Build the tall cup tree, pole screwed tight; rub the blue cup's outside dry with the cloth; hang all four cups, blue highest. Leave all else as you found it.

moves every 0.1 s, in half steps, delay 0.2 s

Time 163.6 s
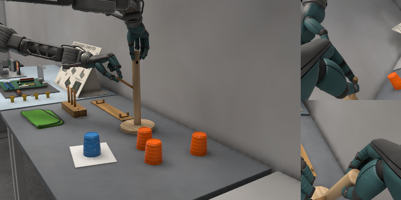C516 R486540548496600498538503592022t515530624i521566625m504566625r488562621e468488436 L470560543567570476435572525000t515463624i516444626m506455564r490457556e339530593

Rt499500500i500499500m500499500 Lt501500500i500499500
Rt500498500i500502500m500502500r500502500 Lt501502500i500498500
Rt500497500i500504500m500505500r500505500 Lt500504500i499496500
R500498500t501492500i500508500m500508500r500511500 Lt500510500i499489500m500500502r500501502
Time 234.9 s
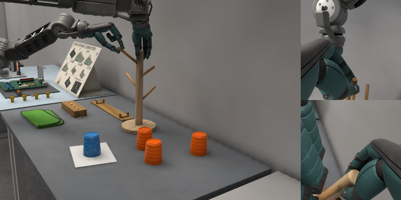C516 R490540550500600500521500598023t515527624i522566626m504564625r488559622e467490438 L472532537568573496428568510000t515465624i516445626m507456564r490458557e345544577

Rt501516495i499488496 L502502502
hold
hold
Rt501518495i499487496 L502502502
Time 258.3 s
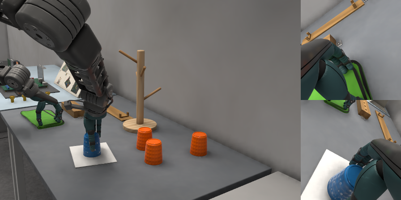C516 R453602487500600500476500597075t515502624i521592625m504592625r487593622e457501392 L398610554500600500424500435058t515490624i521416625m504417626r488416621e290554562

Lt500495500i501504500m500505500r500505500
L500504498i500506501
Lm500505500r500505500
Lt500496500i500505500m500506500r500505500
L498504500t500496500i500506500r500505500
Lt500496500i500506500m500505500r500505500
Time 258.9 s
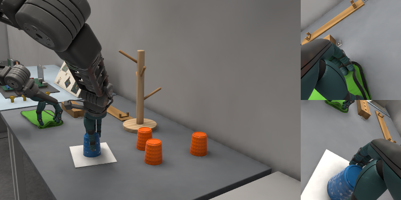C516 R453602487500600500476500597075t515502624i521592625m504592625r487593622e457501392 L398610554500600500424500435049t515486625i521422626m504422626r488422621e291554562

L498506500t500496500i500506500m500505500r500505500
Lt500495500i500507500m500505500r500505500
Lt500495500i500507500m500505500r500505500
Lt500495500i500507500m500505500r500505500
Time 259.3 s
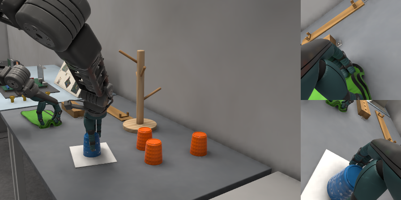C516 R453602487500600500476500597075t515502624i521592625m504592625r487593622e457501392 L398610554500600500424500435038t515482625i521429626m504429625r488429621e290554562

Lt500494500i500507500m500505500r500505500
Lt500494500i500507500m500505500r500505500
Lt500494500i500507499m500505500r500505500
Lt501494499i500508499m500505500r500505500
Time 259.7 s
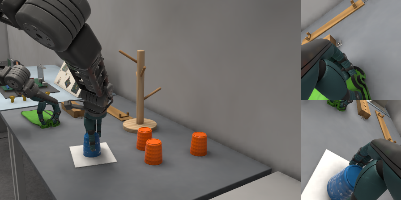C516 R453602487500600500476500597075t515502624i521592625m504592625r487593622e457501392 L398610554500600500424500435026t514477625i521437626m504435625r488435622e290554562

Lt501493499i500507499m500504500r500505500
Lm500504500r500505500
Lt500495500i500505500m500504500r500505500
Lt500495500i500505500m500504500r500505500
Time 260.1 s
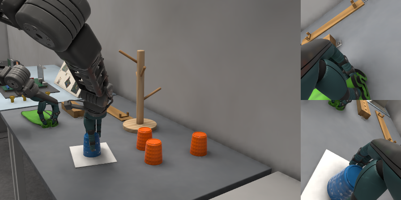C516 R453602487500600500476500597075t515502624i521592625m504592625r487593622e457501392 L398610554500600500424500435014t515472624i521445625m504441625r488441622e290554562

Lt500494500i500506499m500504500r500505500
Lt500493499i500507498m500504500r500505500
Lt500498499i499503499m500504500r500505500
Lm500505500r500505500
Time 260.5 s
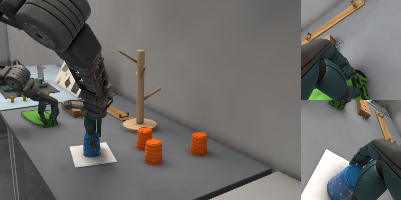C516 R453602487500600500476500597075t515502624i521592625m504592625r487593622e457501392 L398610554500600500424500435009t515471625i522448626m504446625r488447622e290554562

Lm500505500r500505500
Lm500505500
Lt501490498i500505498m500502499
Lt503472491i499515494m500506496
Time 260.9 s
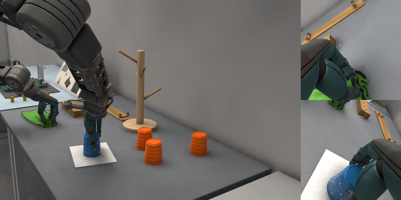C516 R454602487500600500476500597075t515502624i521592625m504592625r487593622e457501392 L398610554500600500424500435008t515472625i521448626m504450626r488453622e291554562

Lt505458481i498523488m501510493
Lt506455476i497526486m501513492
hold
Lt506457477i497526486
Lt506456477i497527486m501514493
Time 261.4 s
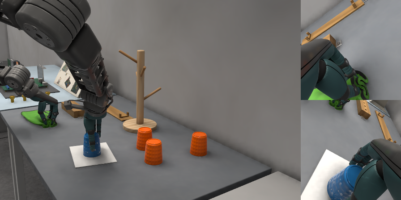C516 R453602487500600500476500597075t515502624i521592625m504592625r487593622e457501392 L398610554500600500424500435004t515468624i521449626m506449625r488453622e290554562

Li497528485m501515492
Lt507455476
Li496528484m502515492
hold
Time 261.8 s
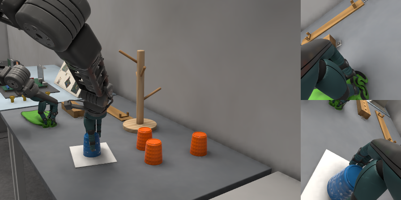C516 R453602487500600500476500597075t515502624i521592625m504592625r487593622e457501392 L398610554500600500424500435003t515468624i521450626m504450625r488453622e290554562

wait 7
Rt500506500i500494500m500495500r500496500
hold
Ri500494500m500495500r500496500
Rt500505500i500494500m500495500r500495500
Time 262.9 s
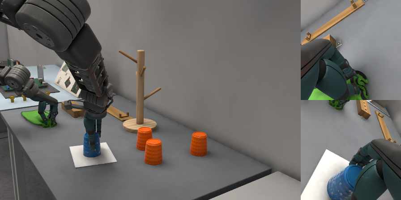C516 R453602487500600500476500597067t515506624i521587625m504588625r487590622e457501392 L398610554500600500424500435003t515468624i522450626m504450626r488453622e290554562

Rt500505500i500495500m500495500
Rt500505500i500495500m500495500r500495500
Rt500504500i500495500m500495500r500495500
Rt500504500i500495500m500495500r500495500
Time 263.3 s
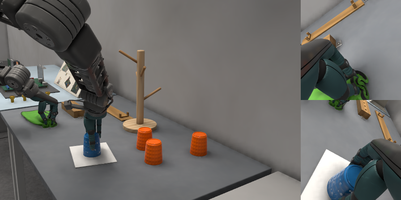C516 R453602487500600500476500597055t515512624i521581625m504583625r487585622e457501392 L398610554500600500424500435003t515468624i522450626m504450626r488453622e290554562

Rt500504500i500495500m500495500r500495500
Rt500499500i500499500m500495500r500495500
Ri500501500m500495500r500495500
Rt500501500i500499500m500501500r500494500
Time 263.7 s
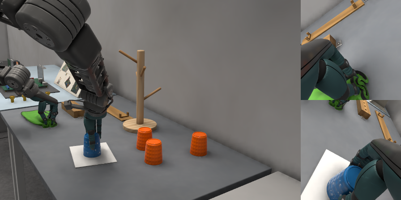C516 R453602487500600500476500597049t515513624i521577625m504577625r487578622e457501392 L398610554500600500424500435003t515468624i522450626m504450626r488453622e290554562

Rt501512499i500494500m500499500
Rt501523497i500488499m500497499
Rt502527494i499485497m500493498
R498500498t501525495m501492498
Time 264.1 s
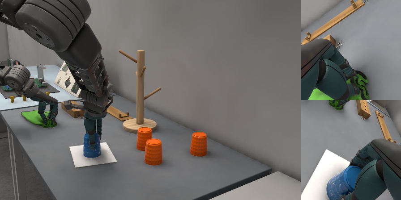C516 R453602487500600500476500597046t515516624i521577626m504577625r487572622e457501392 L398610554500600500424500435003t515468624i522450626m504450626r488453622e290554562

Rt502526494i499482496m501489497r500497500
hold
R500500500m500490498
hold
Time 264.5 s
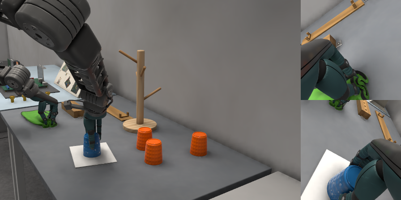C516 R453602487500600500476500597045t515517624i521576626m504576625r487570622e457501392 L398610554500600500424500435003t515468624i522450626m504450626r488453622e290554562

hold
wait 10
Re490516490
Re483528483
Re481528481
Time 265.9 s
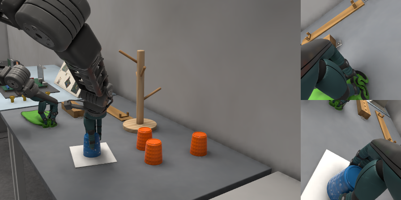C516 R454602487500600500476500597045t515517624i521576626m503576625r487569622e457502391 L398610554500600500424500435003t515468624i522450626m504450626r488453622e290554562

Re482526485
Re480528485
Re480528485
Re480526487
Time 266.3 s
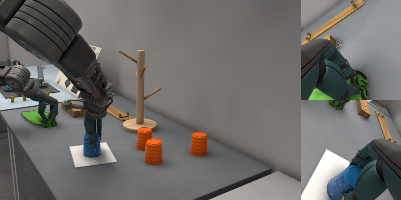C516 R453602487500600500476500597045t515517624i521576626m503576625r487569622e453508388 L398610554500600500424500435003t515468624i522450626m504450626r488453622e290554562

Re480526487
Re478528489
Re478528489
Re478528491
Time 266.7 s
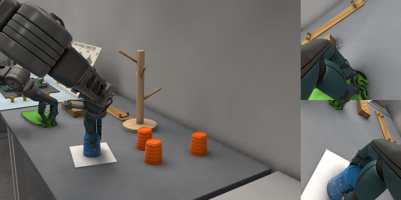C516 R453602487500600500476500597045t515517624i521576626m503576625r487569622e449514385 L398610554500600500424500435003t515468624i522450626m504450626r488453622e290554562

R500490500
R500476500
R502452500500502502500
R500434504502506504500
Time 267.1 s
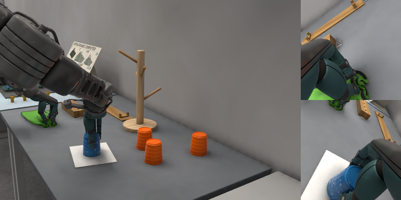C516 R453600487500600500476500597045t515517624i521576626m503576625r487569622e446516384 L398610554500600500424500435003t515468624i522450626m504450626r488453622e290554562

R502430512506518514500
R501442524511532528500
R503452532515542539500
R501458536515544543500
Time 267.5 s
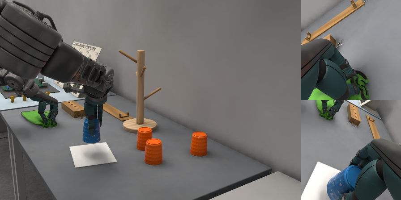C516 R453587490490599504488494599045t515517624i521576626m503576625r487569622e446512381 L398610554500600500424500435003t515468624i522450626m504450626r488453622e290554562

R501462536515546543500
R501462536517546543500
R499462534517546543500 L498496498
R499462534517546541500 L498480498
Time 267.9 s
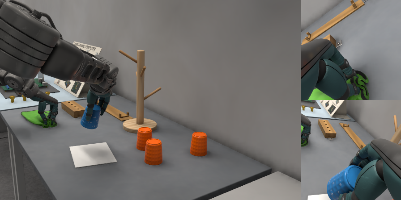C516 R452578498466591522523486596045t515517624i521576626m503576625r487569622e446512380 L398610554500600500424500435003t515468624i522450626m504450626r488453622e290554562

R499464534517546541500 L500458500
R499464534517546543500 L502438502
R497464534517546543500 L506422506
R495462536517544543500e476536497 L510414510496502498500
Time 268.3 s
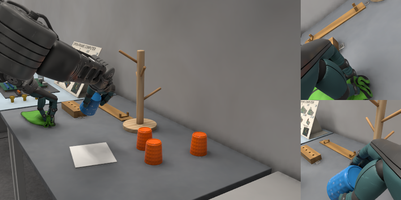C516 R452570506452575545557488581045t515517624i521576626m503576625r487569622e445512380 L398603554500600500424500435003t515468624i522450626m504450626r488453622e290553563

R493464536515544543500e458564497 L515406517494504496500
R493468536512546544500 L519402523492504494500
R493476532504546544500 L523398525490506494500e529492535
R495486526492544546500 L525396525490506494500e535490535
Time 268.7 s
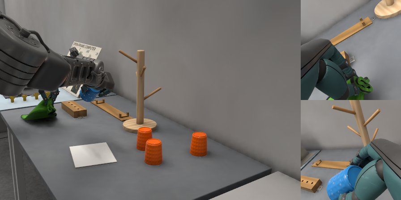C516 R450562514450555567581501559045t515517624i521576626m503576625r487569622e438523379 L401584557503600496423500437003t515468624i522450626m504450626r488453622e293552567

R495498524482540547500 L529396525490506492500e543492531
R493506522476534549500 L533400521488506492500
R489512520472530549500 L550414508484508489500
R489512520470530549500e508536558 L570436488480510487500
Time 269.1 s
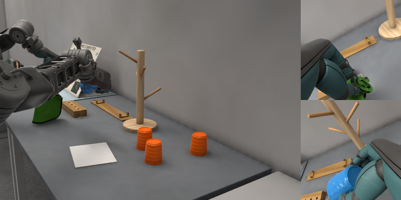C516 R449561519454547576588534533045t515517624i521576626m503576625r487569622e429538386 L407563561508599489420500440003t515468624i522450626m504451626r488453622e302551573

R489512520470530549500 L583464471480510485500
R489512518470530549500t501526494m502490497 L586484457482510487500
R487510516470528549500 L572494448486508490500
R492510514470528547500 L558496444492504494500
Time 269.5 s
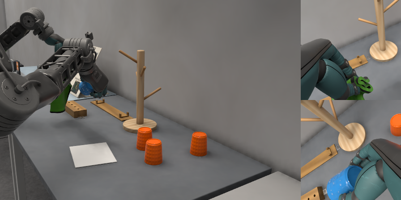C516 R447563523454546576574567504045t515517624i521576626m504576625r487569622e430545399 L422554556515596475416499446003t516468624i522450626m504451626r488453622e317554572

R494508512470528547500 L544500445496502496500
R494506510470530549500 L536506447
R496504508473526543500 L528514455
R496502506479520535500 L521522463
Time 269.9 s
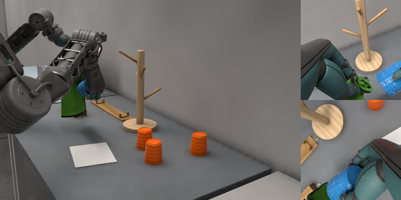C516 R445565525454547576546585475045t514517624i521576626m505576625r487569622e432549412 L433554545518594471415500448003t516468624i522450626m504451626r488453622e327556567

R498502502487512522500 L517522473
R498502500494506510500 L513518478
R500502500 L506512486
Rt503528494m500489498r500499500
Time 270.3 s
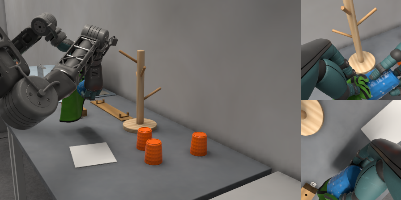C516 R445565526454547575527588462045t514517624i521576626m505576625r487569622e432550418 L436558539518594471415500448003t516468624i522450626m504451626r488453622e330557563

hold
L500500500
hold
hold
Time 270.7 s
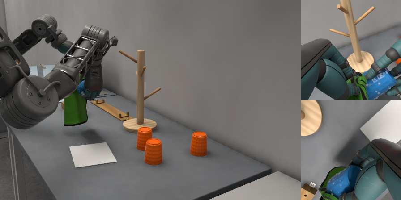C516 R445565526454547575527588462045t515517625i521576626m504576626r487568622e432550418 L437558538518594471415500448003t516468624i522450626m504451626r488453622e330557562

hold
hold
hold
hold
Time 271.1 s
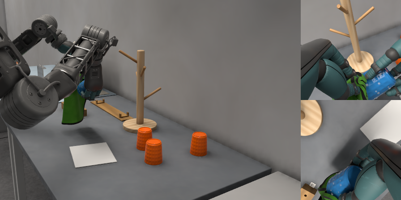C516 R445565526454547575527588462045t515517625i521576626m504576626r487568622e432550418 L437558538518594471415500448003t516468624i522450626m504451626r488453622e330557562

hold
hold
hold
hold
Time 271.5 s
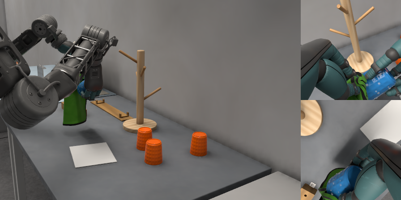C516 R445565526454547575527588462045t515517625i521576626m504576626r487568622e432550418 L437558538518594471415500448003t516468624i522450626m504451626r488453622e330557562

hold
hold
L502502498
L502506498
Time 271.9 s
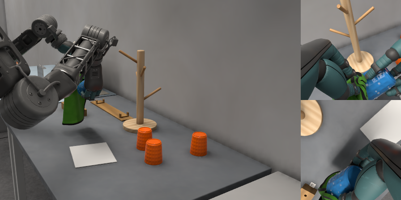C516 R445565526454547575527588462045t515517625i521576626m504576626r487568622e432550418 L437558538518594471415500448003t516468624i522450626m504451626r488453622e330557562

L502508496
L502508496
L504508496
R500500500 L500500500
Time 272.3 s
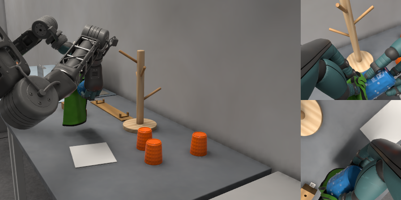C516 R445565526454547575528588461045t515517625i521576626m504576626r487568622e432550418 L437560538518594471415500448003t516468624i522450626m504451626r488453622e330557562

hold
hold
hold
hold
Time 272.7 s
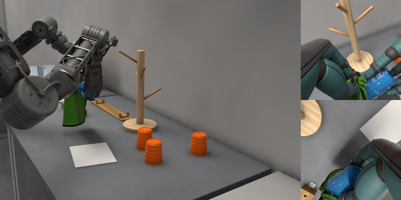C516 R445565526454547575528588462045t515517625i521577626m504577626r487568622e432550418 L437559538518594471415500448003t516468624i522450626m504451626r488453622e330557562

hold
hold
hold
hold
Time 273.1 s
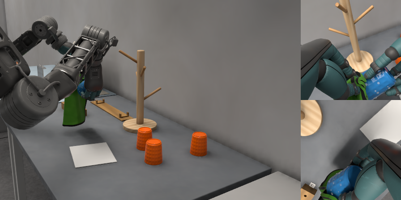C516 R445565526454547575528588462045t515517625i521577626m504577626r487568622e432550418 L437559538518594471415500448003t516468624i522450626m504451626r488453622e330557562

hold
hold
hold
hold
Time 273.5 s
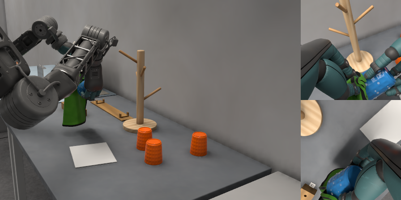C516 R445565526454547575528588462045t515517625i521577626m504577626r487568622e432550418 L437559538518594471415500448003t516468624i522450626m504451626r488453622e330557562

L502502498
hold
R500498500502498496500
R500498502513488480500 L500500500
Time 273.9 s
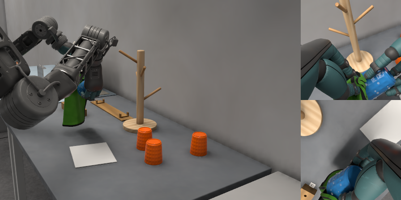C516 R445565526454547575528588462045t515517625i521577626m504577626r487568622e432550418 L437560538518594471415500448003t516468624i522450626m504451626r488453622e330557562

R500498504523476463500
R498498502534464443500
R498496502542458431500
R496496500547454426500
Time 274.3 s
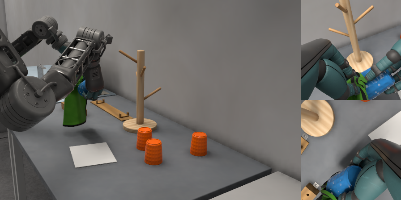C516 R445565526454547575552583480045t515517625i521577626m504577626r487568622e431549411 L437559538518594471415500448003t516468624i522450626m504451625r488453622e330557562

R496496500547452424500e483478417
R496496500547452424500
R496496500547454424500
R494496498549454424500
